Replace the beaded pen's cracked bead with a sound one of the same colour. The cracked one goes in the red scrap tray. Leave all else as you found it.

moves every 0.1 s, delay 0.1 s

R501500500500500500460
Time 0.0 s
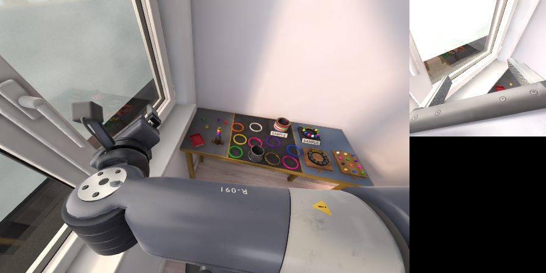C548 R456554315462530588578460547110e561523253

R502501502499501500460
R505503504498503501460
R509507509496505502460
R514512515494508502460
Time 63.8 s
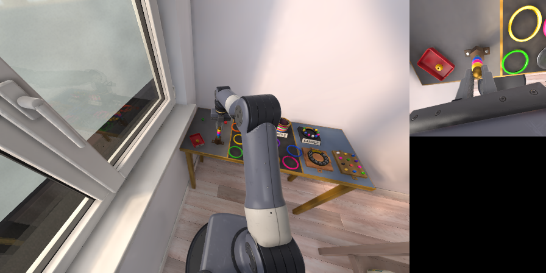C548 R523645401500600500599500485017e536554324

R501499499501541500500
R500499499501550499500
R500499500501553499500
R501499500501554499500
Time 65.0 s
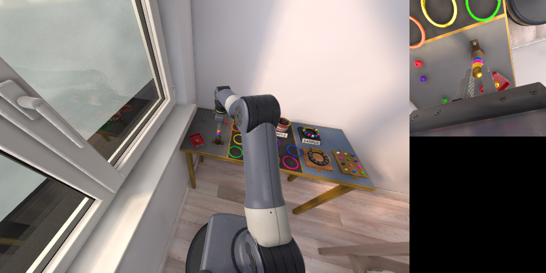C548 R523645401500600499470499404017e536555324

R501499500501518500500
R501499499501517499500
R501499499501517499500
R501499500501518500500
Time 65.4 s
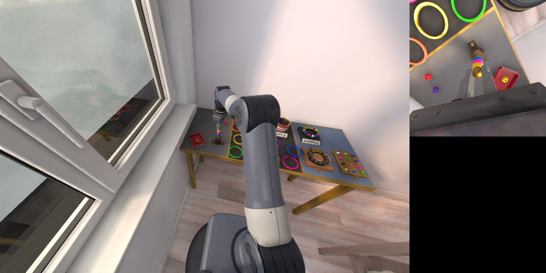C548 R523645401500600499446499416017e536555324

R501499500501518500500
R501499500501518499500
R501499500501518499500
R501499499501518499500
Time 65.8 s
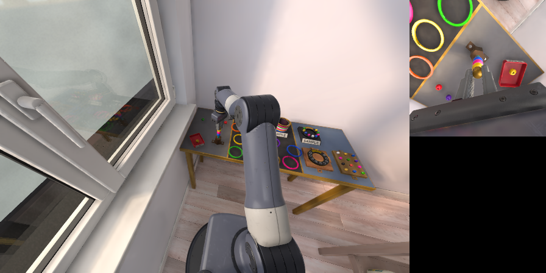C548 R523645401500600499427499432017e536555324

R501499499502517499500
R501499500501517499500
R501499500501518500500
R501499499501520500500
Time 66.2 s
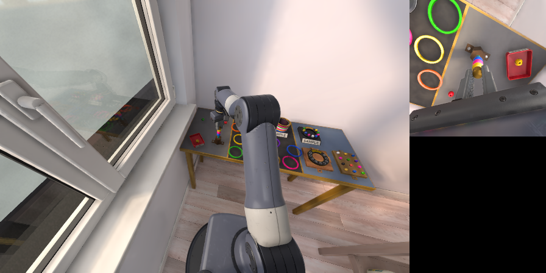C548 R523645401500600499410499457017e536555324

R501499499501533499500
R501499499501544499500
R501499499501538499500
R502499499501525499500
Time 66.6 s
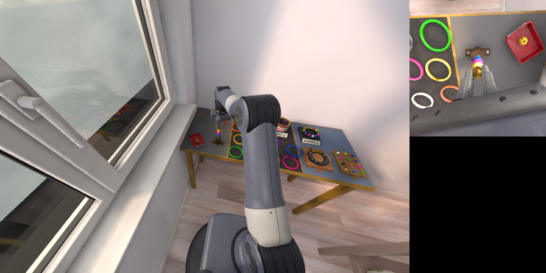C548 R523645401500600500400500509017e536554324

R501499499500519499500
R501499499500518499500
R501499499500518499500
R502500499501520500500
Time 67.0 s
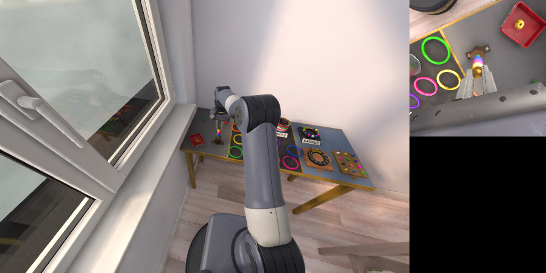C548 R523645401500600500407500538017e536555324

R502500499501533500500
R501500499500546499500
R501500499500552499500
R501500499501555499500
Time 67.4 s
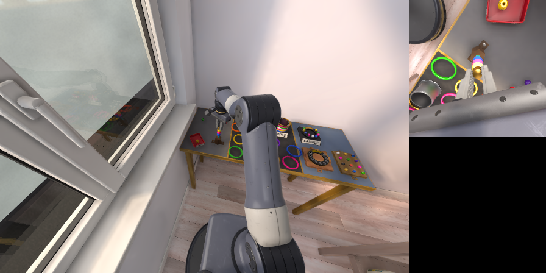C548 R523645401500600500439500579017e536555324

R501500499501554499500
R501500499500554499500
R501500499500555499500
R501500499501555499500
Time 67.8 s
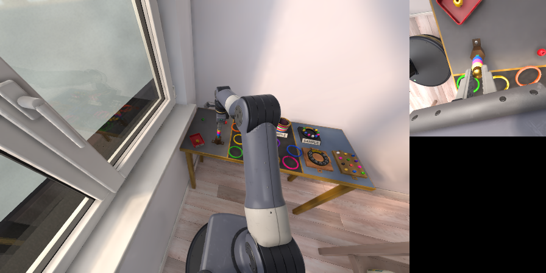C548 R523645401500600500527500596017e536555324

R501500499501553499500
R501500499501552499500
R501500499501545500500
R501500499501535500500
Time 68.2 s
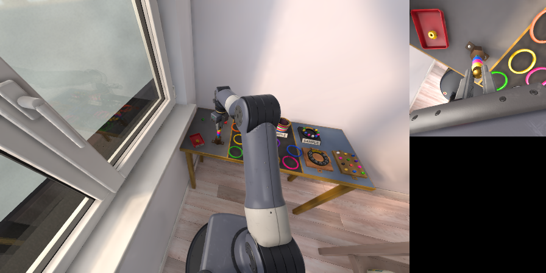C548 R523645401500600500586500550017e536555324

R501500499500519499500
R501500500500506499500
hold
R501500499
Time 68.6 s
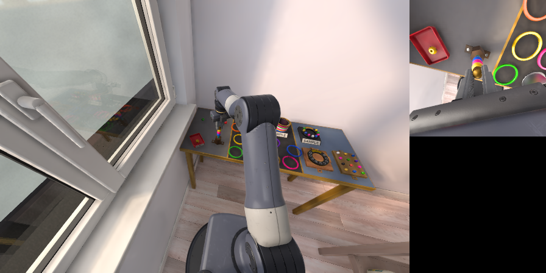C548 R523645401500600500594500535017e536555324

R501500499501500500510
R501500499501500500508
hold
hold
R500498499500497500500
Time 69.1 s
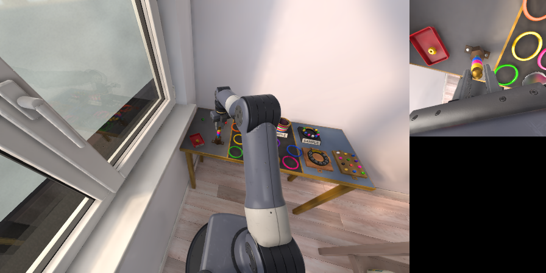C548 R523645401500600500594500535025e536555324

R501498499500486500500
R501499499500472500500
R501499499500459500500
R500499499500450501500
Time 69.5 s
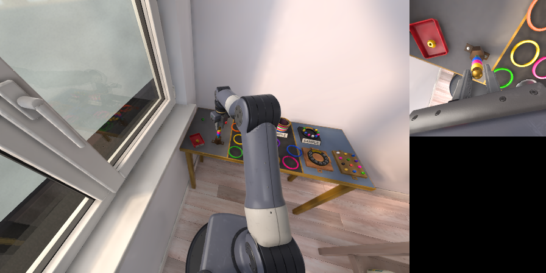C548 R523645401500600500579500561025e536555324

R500499499499447501500
R501499499500446500500
R501499498500446500500
R501499498499446501500
